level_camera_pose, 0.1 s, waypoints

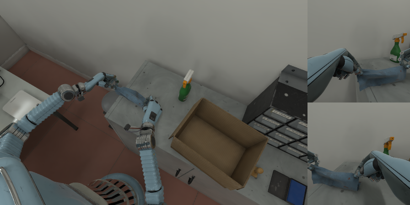R -57 847 411, -44 75 49, 51 -25 83, 0, tips 19 79 126, 19 94 128, 7 69 79, -10 65 57, -22 63 51. L -227 847 518, 63 75 -17, -51 24 -83, 0, tips 17 -81 126, 18 -95 127, 7 -75 71, -10 -65 57, -22 -62 51. Camera 927, -1 90 44, 100 2 0
R486712353456575549551475583000t500500500i500500500m500500500r500500500l500500500 L443712379563575483449524417000t500500500i500500500m500500500r500500500l500500500

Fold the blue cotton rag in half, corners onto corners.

R481720345456576548552479583000t497511496i501486495m501500496l501500500 L438720371562576482449522417000t501486495i502515496m500502499l501499499
